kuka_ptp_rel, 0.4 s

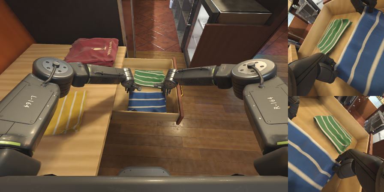R joints 83 23 -122 74 69 -44 68, 575 -125 711, -28 0 -96, 96 0 -28, 0, tips 15 43 101, 19 53 106, 3 47 105, -11 43 102, -23 45 92. L joints 83 14 -123 68 71 -45 49, 583 85 711, -22 22 -95, -92 29 28, 0, tips 14 -43 100, 19 -52 106, 3 -50 105, -11 -44 103, -24 -45 92. Torso joints 668. Base. Head 0 54. Camera 128 0 1327, 58 0 -82, 0 -100 0

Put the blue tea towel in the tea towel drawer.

R: PTP_REL {A1 -4.61, A2 -4.99, A3 2.84, A4 -14.25, A5 7.64, A6 1.14, A7 -12.12}
R: GRIP(0.2)
L: PTP_REL {A1 -6.77, A2 -4.61, A3 7.12, A4 -16.69, A5 5.93, A6 -0.12, A7 -13.50}
SET_torso({t1 -0.9})
